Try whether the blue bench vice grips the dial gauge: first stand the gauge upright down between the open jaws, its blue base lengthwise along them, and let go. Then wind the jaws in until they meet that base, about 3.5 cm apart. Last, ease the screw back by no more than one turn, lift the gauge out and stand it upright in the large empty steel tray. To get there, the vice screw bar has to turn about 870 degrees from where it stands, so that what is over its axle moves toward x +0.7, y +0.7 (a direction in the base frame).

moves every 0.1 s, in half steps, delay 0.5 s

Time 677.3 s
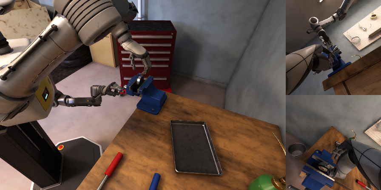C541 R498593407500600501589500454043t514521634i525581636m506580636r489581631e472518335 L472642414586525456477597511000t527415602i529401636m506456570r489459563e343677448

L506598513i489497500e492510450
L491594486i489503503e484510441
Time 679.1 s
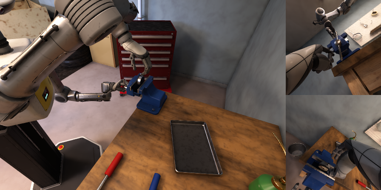C541 R499594407500600501589500454043t514521634i525581636m506580636r489581631e472518335 L484650434585526455477597512000t527415602i529389634m506456570r489459563e353676458

L465548432
L472572449i505503501e460506402
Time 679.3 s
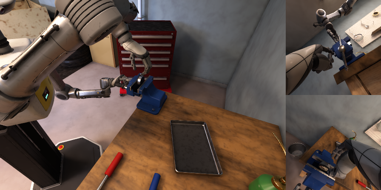C541 R499594407500600501589500454043t514521634i525581636m506580636r489581631e472518335 L482641432585526455477597512000t527415602i531383632m506456570r489459563e353675462

L485586476i506506502e473502420
L504592510i505507503e494502461
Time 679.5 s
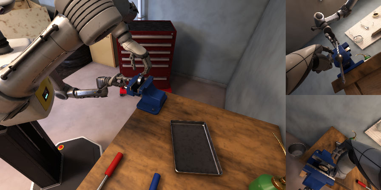C541 R499594407500600501589500454043t514521634i525581636m506580636r489581631e472518335 L479636425586526455477597512000t527415602i531382631m506456570r489459563e351675462

L518584540i505508503e515502498
L532562565i505511504e531504530
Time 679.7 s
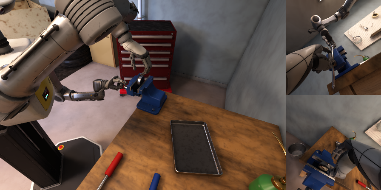C541 R499594407500600501589500454043t514521634i525581636m506580636r489581631e472518335 L475638418586526456477597511000t527415602i524378630m506456570r489459563e347676455

L536536576i502512506
L530514566i499513506
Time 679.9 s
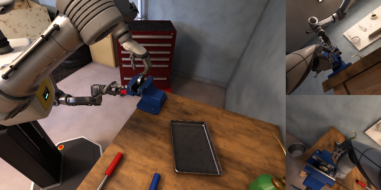C541 R499594407500600501589500454043t514521634i525581636m506580636r489581631e472518335 L472645412586525456477597511000t527415602i526374628m506456570r489459563e342677444

R497498499 L516500549i494513506
L484498531i493512505
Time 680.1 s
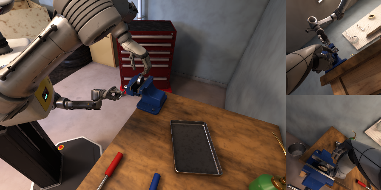C541 R498593406500600501589500454043t514521634i525581636m506580636r489581631e472518335 L472653412586525455478597511000t527415602i530372626m506456570r489459563e341677439

L452502521i494508503
L431502525i495501501
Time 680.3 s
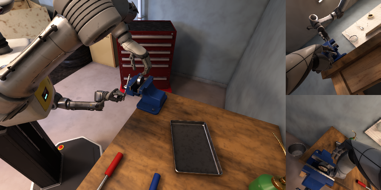C541 R498594407500600501589500454043t514521634i525581636m506580636r489581631e472518335 L475660418586524455479597512000t527415602i537372626m506456570r489459563e344677440

L428498529i498493498e433486525
L439498527i499492497e443486526
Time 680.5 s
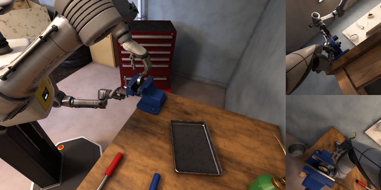C541 R499594407500600501589500454043t514521634i525581636m506580636r489581631e472518335 L477661424586525455479597513000t527415602i541375628m506456570r489459563e347678445

L456500521i500494498e460490516
L479500511e483496506
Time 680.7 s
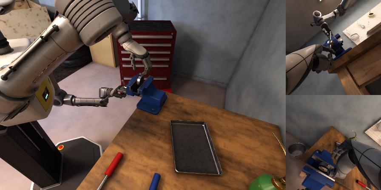C541 R499594407500600501589500454043t514521634i525581636m506580636r489581631e472518335 L478662429586525455478597513000t527415602i535387633m506456570r489459563e346677448

Le497498502
R499498498
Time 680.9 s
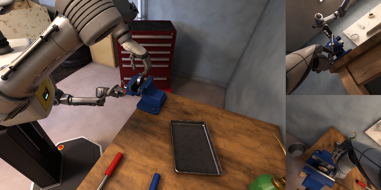C541 R498594407500600501589500454043t514521634i525581636m506580636r489581631e472518335 L471662431586526455477597513000t527415602i532390634m506456570r489459563e339677449

hold
hold
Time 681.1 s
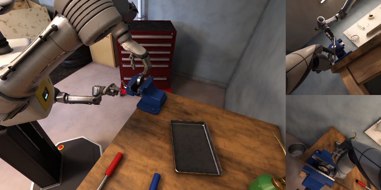C541 R498594407500600501589500454043t514521634i525581636m506580636r489581631e472518335 L464662434586526455477597512000t527415602i531384632m506456570r489459563e333675452

hold
L498498497
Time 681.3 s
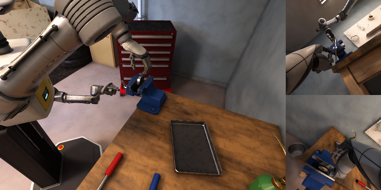C541 R498594407500600501589500454043t514521634i525581636m506580636r489581631e472518335 L461662436586526455477597512000t527415602i531382631m506456570r489459563e330674453

hold
hold
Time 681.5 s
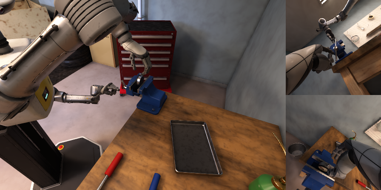C541 R499594407500600501589500454043t514521634i525581636m506580636r489581631e472518335 L461662436586526455477597512000t527415602i531381631m506456570r489459563e330674453

R499504498t500501500i500499500m500499500 L499498498
R498530497497500499500t501504500i500495500m500496500r500497500
R497556495t501505501i500494500m500494500r500496500
R498564497i500494500m500494500r500496500
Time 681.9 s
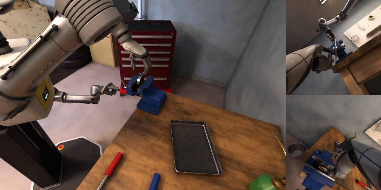C541 R499594407500600501589500454043t514521634i525581636m506580636r489581631e472518335 L461662436586526455478597512000t527415602i531381631m506456570r489459563e330674453

R499554498500502500500t501504500i500494500m500494500r500496500
R496532498t501506500i500494500m500494500r500496500
